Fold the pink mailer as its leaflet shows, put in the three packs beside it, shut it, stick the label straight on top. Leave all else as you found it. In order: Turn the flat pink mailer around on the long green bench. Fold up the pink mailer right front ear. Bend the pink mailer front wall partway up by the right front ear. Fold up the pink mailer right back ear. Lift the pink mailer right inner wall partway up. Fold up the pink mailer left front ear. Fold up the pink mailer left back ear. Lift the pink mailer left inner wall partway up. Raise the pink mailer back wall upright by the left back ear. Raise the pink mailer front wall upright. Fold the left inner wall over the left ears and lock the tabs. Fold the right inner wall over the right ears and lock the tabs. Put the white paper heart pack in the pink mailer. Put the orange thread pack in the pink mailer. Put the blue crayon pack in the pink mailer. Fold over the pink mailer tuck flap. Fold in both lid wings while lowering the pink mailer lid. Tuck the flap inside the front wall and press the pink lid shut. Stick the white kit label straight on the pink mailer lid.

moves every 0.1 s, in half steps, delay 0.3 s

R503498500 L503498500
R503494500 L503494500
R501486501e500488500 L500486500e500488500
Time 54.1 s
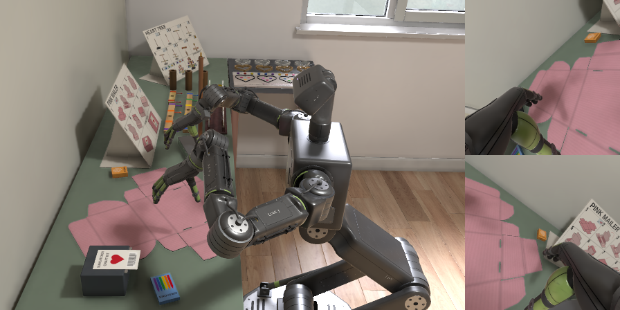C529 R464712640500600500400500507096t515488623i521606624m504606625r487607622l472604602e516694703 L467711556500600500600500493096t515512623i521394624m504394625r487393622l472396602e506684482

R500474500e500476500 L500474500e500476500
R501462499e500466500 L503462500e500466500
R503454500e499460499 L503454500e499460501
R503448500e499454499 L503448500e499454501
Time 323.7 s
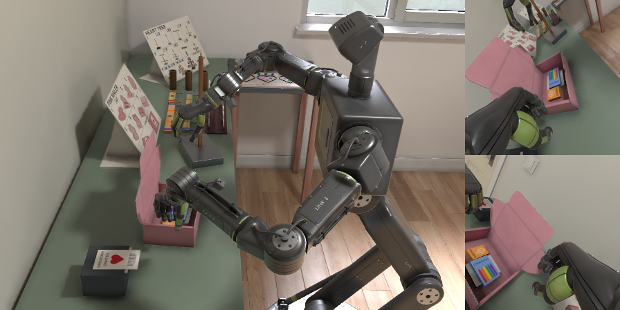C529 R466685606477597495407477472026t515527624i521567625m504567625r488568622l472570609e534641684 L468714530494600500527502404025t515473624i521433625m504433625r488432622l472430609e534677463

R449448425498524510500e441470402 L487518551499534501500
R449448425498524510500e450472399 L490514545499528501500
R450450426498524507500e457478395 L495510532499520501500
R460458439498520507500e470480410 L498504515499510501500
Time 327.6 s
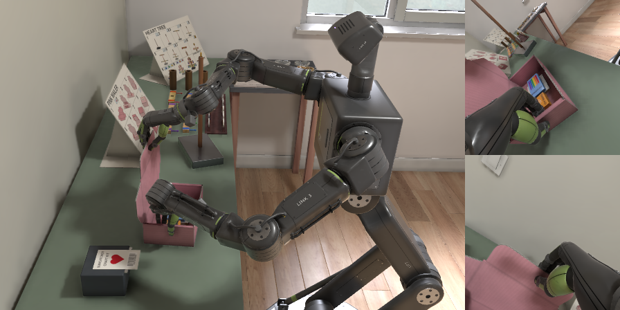C529 R443678576466594502406466505000t515540624i521552624m504553625r488554622l472558609e511638646 L464732544493600501492500400004t515461623i518443625m504442624r488443622l472443609e525684480

R506498503498502510500m501490495e500498500
R510500502499502520500
R515502502502502528500
R518504502502502534500
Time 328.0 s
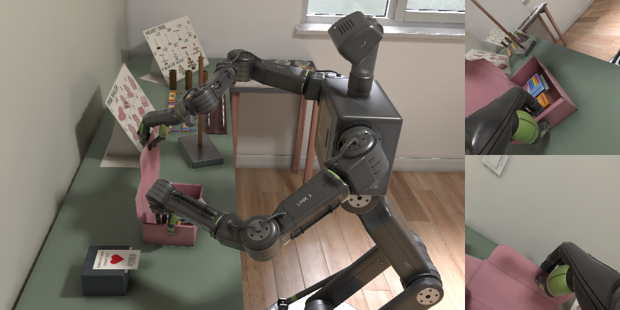C529 R444678576465594502406465505000t515540624i518552624m504552625r488553622l472558609e511637646 L464732544493600501492500400004t515461623i518443625m504442624r488443622l472443609e525684480

R520506501502502537500
R520508501500502538500
R520510501500502538500e495524489 Li502520491m500507497r500504498l500501500
R518514502500502538500e495524489
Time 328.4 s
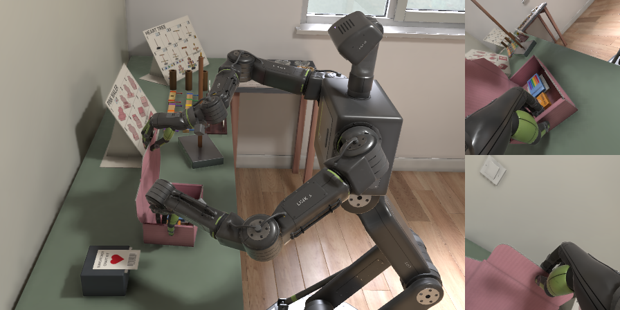C529 R446678576446584504416446505000t515540624i518552624m505552625r488554622l472559609e511640647 L464732544493600501492500400004t515461623i518443625m504442624r488443622l472443609e525684480

R520518501501502540500e494532481
R521522502502502537500e494538481 L501498501500500500500
R524530502500502530500e495538480 Le497498503
R523536501499502520500
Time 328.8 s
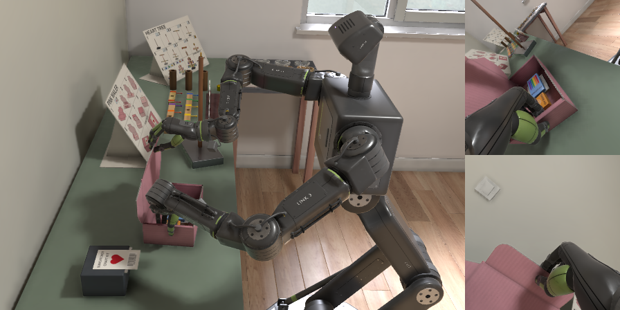C529 R449679576425566504434425504000t515540624i518553624m505553625r488554622l472559609e510645645 L464732544493600501492500400003t514461622i516443624m504442624r487443622l471443610e525684480

R517540501498502510500
R510534502t504531484i502481491m499489494l499498500
R504524502
Ri501482492r500496498l500500501
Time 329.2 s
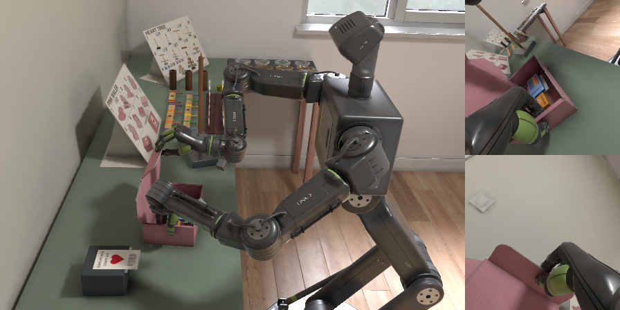C529 R454683576414550505450413503000t515541623i518553624m505553625r488554622l473556609e510651642 L464732544493600501491500400003t514461622i517443624m504442624r487443622l471443610e525684481

Rt505533483i501483493m501491496l501499500 Li503521491r500503499
Ri500485493r500497499
hold
Ri501483492l500499500 Li499519492
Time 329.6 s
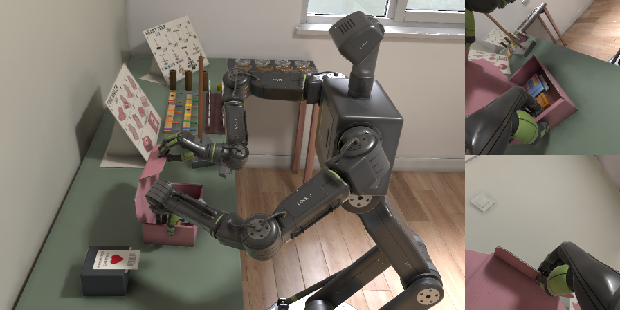C529 R454686575413549505451413503000t515540624i521552624m503552625r488552621l472556609e510653642 L464732544493600501491500400003t514461622i517443624m504442624r487443622l471443610e525684481

R503510506t502517493i502490496m501495498r500498499
R507518507500500494500t500499500i499500500m500499500r500500499l500501500
R510524507502498493500t499498500i497502500m500502500r500502500l500503500 Li502521490
R510528510500500492500t499497500i498504500m499504500r500505500l500505500
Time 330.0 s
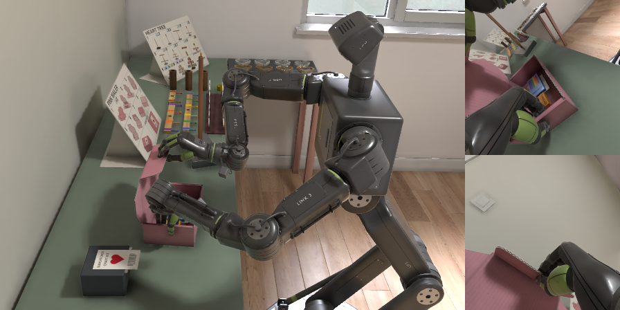C529 R454686576413549505451413503000t515540624i521552625m503553625r487553621l473554609e510653642 L464732544493600501492500400004t515461623i519443625m504442624r487443622l472443610e525684480

R507526513500500492500t499500500i499501500m500501500r500502500l500502500
R504524510500500492500t500499499i499501499m500501499r500503500l500503500e501504504 Li503522490
R504524507500500492500t500493500i499507500m500507499r500508500l500508500e500500500
R503526506500502489500t500492499i501509499m501507498r500508501e500504500
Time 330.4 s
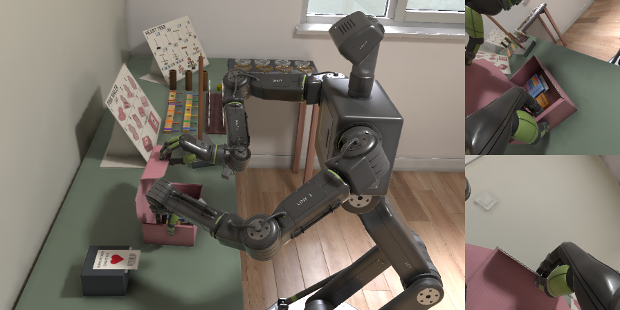C529 R456690576415552504448415503006t515536624i519556625m502558626r487556621l473558609e510655643 L464732544493600501491500400003t514461622i516443625m504442624r487443622l471443610e525684481

R501524504500502489500t500490500i501510500m502508499r500509501l499509500e501510501 Lt503472486i497517493l499501500
R500520503499502490500t501496500i502508500m502504499 Li496515494
R500520503499500490500t501497500i502508500m502503499r500505500l499505500
R500522503500500489500i503505500r500504500 L503498500t502472486i498519492l501500500
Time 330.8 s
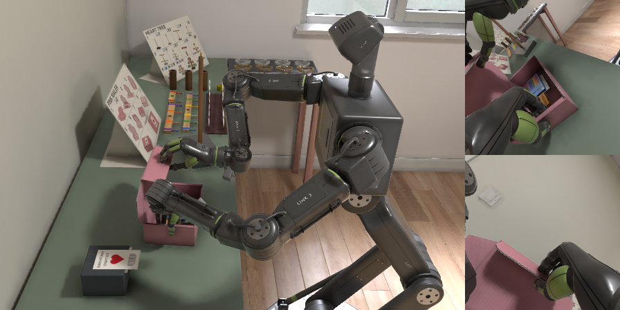C529 R457694577418557504443418503022t514529624i518565625m502567625r487563621l473565609e510655643 L464732544493600501492500400003t517462623i524443625m504443624r487443621l472444609e525684480

R499520501500500489500t500498500i503504500r501504500l500503500
R497518503500500492500
R499514501502500493500i501500500m500495500r500501500
Ri500498500m500493500r500499500 Lt501473486i498519491l500501499
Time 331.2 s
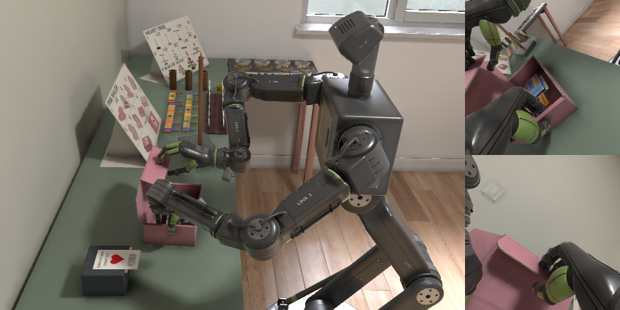C529 R457698577421562504438421503035t515525624i522574625m505576625r487570622l472571609e510657644 L464732544493600501492500400003t517461623i522442625m504442624r487443622l472443610e525684480

R503498500500500494500t500501500i499497500m500496500r500497500l500499500
R507482502499500490500i499497500m499496500
R507460502499500482500i499496500m499496500e501466513 Lt501486494i502511496m500503498r500501500
R507440502499500476500e501446518 Lt501500500i502501500m501500500r500499500l500499501
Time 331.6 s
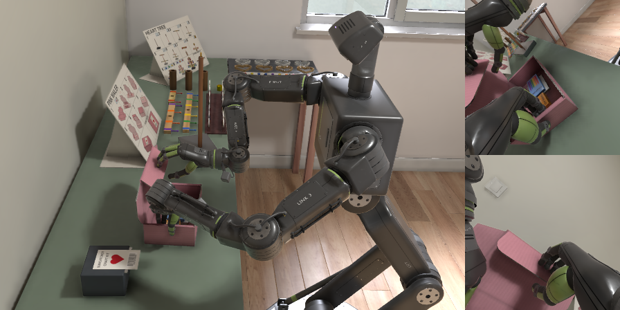C529 R457699577423564504436423503035t515524624i523574625m505573625r488571622l473572609e510657644 L464732544493600501492500400003t516461623i519442625m504442624r487443621l472444609e525684480

R507428502500500470500t500502500i499500500m500501500e505440520 Lt501502500i502498500m500498500r500497500l500497501e500502503
R504426502500500467500t500506499i499499500m500501500r500499500l500498500e508440520 Lt500504500i500496500m500496500r500495500l500495500
R508428500500500467500t500508499i500498500m500499500r499500500l500499500 L501476501t500510501i500490500m500490501r500490500l500489500
R520432501498500469500t501508499i500497500 L503432503500498500500t499512501i501490500m500491501r500490500l500491500
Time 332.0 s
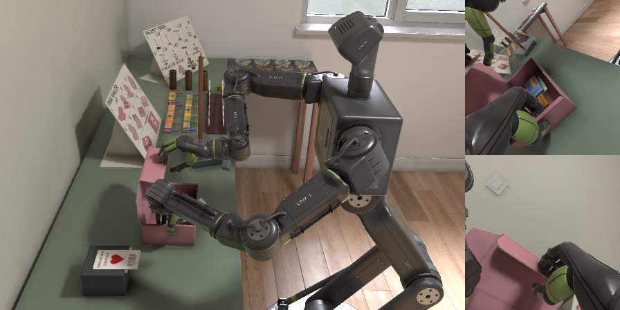C529 R459688577435576503424435504030t515525624i521570625m504570625r488569622l473571609e511647648 L464732544493600501492500400007t516463623i520440626m504441624r487443621l472443610e525684480

R521446513491500473500t500501500i500499500m500499500r500501500l500501500 L500418494503490497500t499509501i501494500m500494501l500491500e494466481
R511472539479498481500t500493501m500499500 L496446479510480490500i501499500l500495500
R499492558469498488500 L491474470515474486500i500501500
R495498562466498490500e544520591 L488484467516470485500
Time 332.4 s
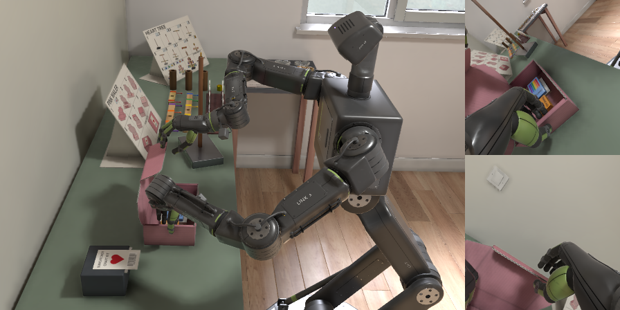C529 R462676577452588501412452505021t516533623i521568625m504569625r487568622l473570609e513637652 L464723544493600501493501400025t516472624i521431625m504432625r487433621l472434610e524680478

R495496562466496490500 L488482467518470484500
R497496561466496490500 L491482464518472484500
R498496559466498490500 L491482464516472485500
R498496559466498490500 L491484464516470485500
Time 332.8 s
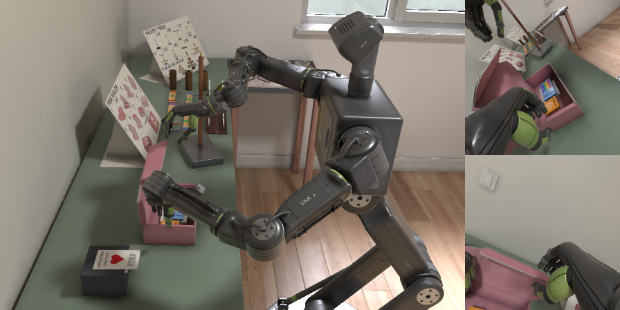C529 R462674588461590481408463513028t515526624i521568625m504568625r488569622l473571609e523641671 L462717537503599511514511402028t515475624i521431625m504432625r487431621l472430610e527680473

R495496559466498490500 L490482466516470485500
R495498559466498490500 L490482466516472485500
R492504559466498490500e556514546 L490484466516472485500
R487516559466498490500e551510537 L491484467516470485500
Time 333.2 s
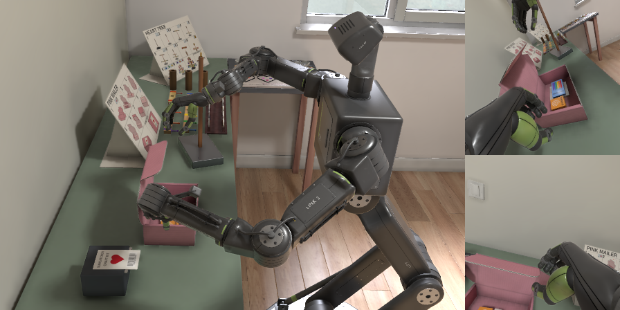C529 R461673600468585458405473519028t515525624i521568625m504568625r488569622l473571609e536647686 L460714530510596525537520409028t515475624i521431625m504432625r487431621l472430610e531680469

R474534554466498490500 L490482471516470485500
R462558550469498490500 L490486474518472484500
R455570545471496492500 L488484478516472485500
R456574541473498492500 L489486483515474486500
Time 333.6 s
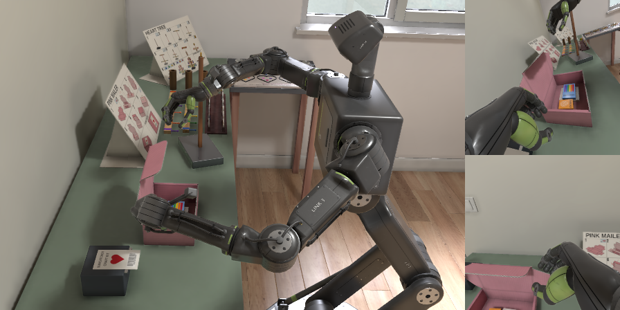C529 R459675612474573437404485523028t515525624i521568625m504568625r488569622l473571609e547650694 L457710523514591539558525422028t515475624i521431625m504432625r487431621l472430610e534681465

R458564537475498493500 L489486485515474486500
R466552529479498495500e485534487 L489486488515472486500
R477536522486500497500e493540490 L488486490516472485500
R491518511493500498500 L488486493516472485500
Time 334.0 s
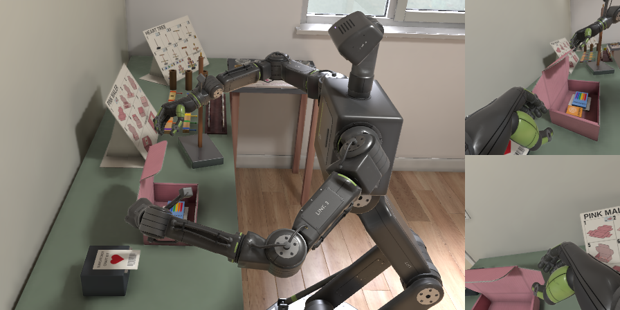C529 R449690621480560423403496522028t515525624i521568625m504568625r488569622l473571609e546656693 L455707520514584553575526439028t515475624i521431625m504432625r487431621l472430610e537681463

L487486495516472485500e509494489
L486486497516470485500
L486486497516470485500
L487488498516470485500
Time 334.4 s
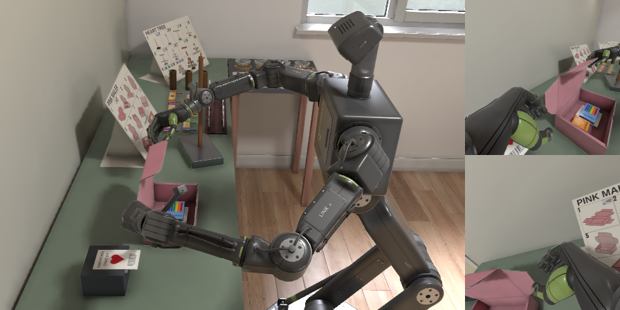C529 R445697625481553417402500522028t515525624i521568625m504568625r488569622l473571609e546661692 L451704518511575565589522459028t515475624i521431625m504432625r487431621l472430610e540681460

L486488500516472485500
L486488500518472484500
L486486500518470484500
L486486502516470485500
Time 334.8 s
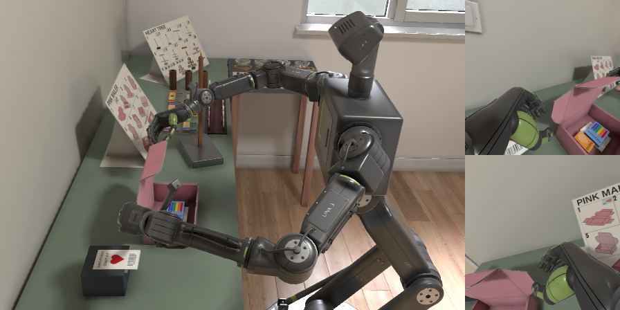C529 R445696625481553417402500522028t515525624i521568625m504568625r488569622l473571609e546661692 L447701518503566575597515483028t515475624i521431625m504432625r487431621l472430610e542681458

L484486509515474486500
L484490521510480490500
L485494525506488495500
L492496518
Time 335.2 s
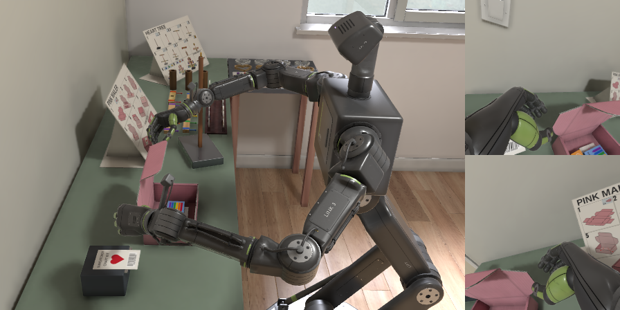C529 R445696625481553417402500522028t515525624i521568625m504568625r488569622l473571609e546661692 L444698519494556583600504505028t515475624i521431625m504432625r487431621l472430610e543679457

hold
hold
hold
hold
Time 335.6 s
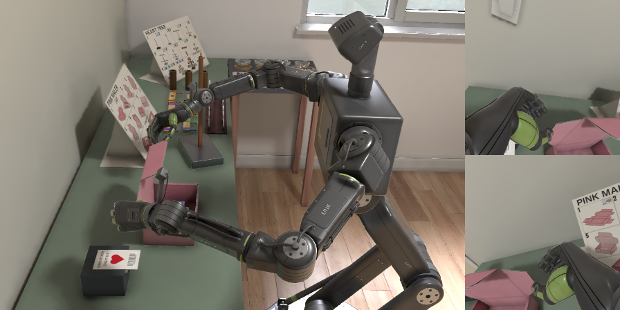C529 R445696625481553417402500522028t515525624i521568625m504568625r488569622l473571609e546661692 L441697523490553584599500512028t515475624i521431625m504432625r487431621l472430610e541679458

R496500493500498500500t500502500i500499500m500498500r500497500l500498500 L506502503500494500500t500499500i500503500m500502500r501502500l500503500
R489504483500496500500t500505500i500497500m500496500r500495500l500495500 L510508510500490500500t500496500i500505500m500505500r501505500l500505500
R485508473500492500500m500496500r500495500 L511510520500492500500i500505500
R487510466500492500500t500504500i500497500m500496500r500496500l500496500 L509510527500494500500i500504500m500504500r500504500
R493512463i500497500 L506512530t500497500
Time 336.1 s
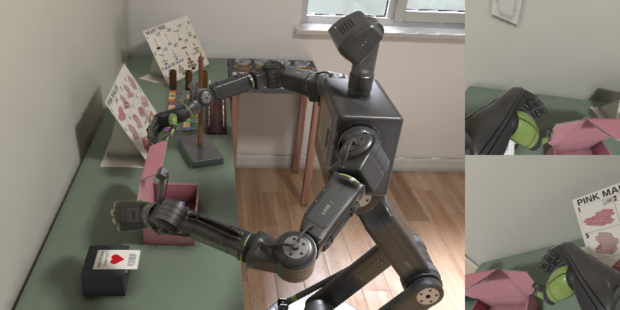C529 R444697624482553417402500521027t515526624i521568625m504568625r488568622l473570609e544662691 L441698523487553584599500515026t515475624i521433625m504433625r487432621l472431610e542678457

R498512463500498500500t500502499i500499500m500499500 L503510530t500499500m500501500
R503508468t500510497i500496499m500498499 L502508526t500492498i500505498m500502499
R502504476t500503499i500499500m500499500 L504504519t500498500i500502500m500501500
R503500489t501510497i500495499m500497499 L504502510t501490497i500505498m500503499
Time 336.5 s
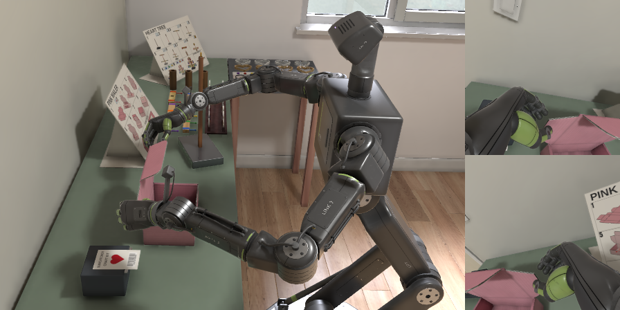C529 R442700617486553416401501517018t515531624i521564625m504563625r488563622l473565609e539665686 L442701529484553583598500518018t515471624i521438625m504437625r488437621l472434610e541680458

R503498497t502515495i500492498m500496499 Lt500504501i500497501m500499501
Rt499494502i500502501m500501501 Lt500503501
Rt499497501i500501500m500500501r500495500l500494500 Lt499502502i500501501m500503501r500504500l500506500
Rt500504499i500496499m500497499 Lm500505500
